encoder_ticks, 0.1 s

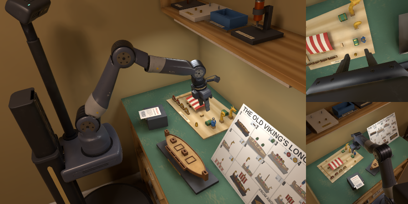R joints 12 42 66 3 62 -16, 622 -104 144, 18 2 -98, 6 -100 0, 47. Torso joints 499. Base. Camera 97 -1007 891, 23 80 -56, 93 -35 -12
2181,2523,2799,2087,2753,1862,47,499,0,0,2048

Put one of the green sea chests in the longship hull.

2158,2602,2710,2082,2742,1881,47,499,0,0,2048
